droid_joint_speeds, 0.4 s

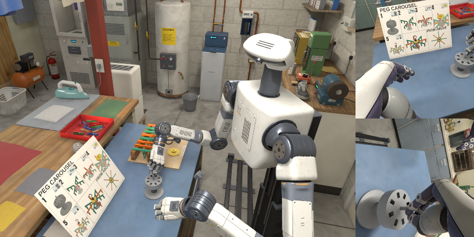R joints 2 16 4 111 55 -86 -95, 473 -203 128, 47 4 -88, -6 100 1, 0, tips 16 45 122, 24 50 125, 6 47 123, -10 41 57, -22 41 52. L joints 10 41 -19 127 58 -69 30, 427 122 228, -18 -47 -86, -93 36 1, 96, tips 15 12 123, 21 -106 124, 4 -106 125, -13 -107 122, -28 -104 102. Torso joints 877. Base. Camera 559 777 1016, -18 -84 -51, -98 21 1

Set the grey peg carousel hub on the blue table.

[-0.01, 0.00, 0.00, -0.01, 0.00, 0.01, -0.01, 1.00, -0.004, -0.021, 0.006, 0.004, 0.010, 0.003, 0.000, 0.011, 0.005, -0.002, 0.003, -0.001, 0.000, 0.000, 0.000, 0.01, 0.00, -0.01, 0.00, 0.00, -0.01, 0.00, 0.00, 0.000, 0.000, 0.000, 0.000, 0.000, 0.000, 0.000, 0.000, 0.000, 0.000, 0.000, 0.000, 0.000, 0.000, 0.000, -0.001, 0.000, 0.000, 0.000]
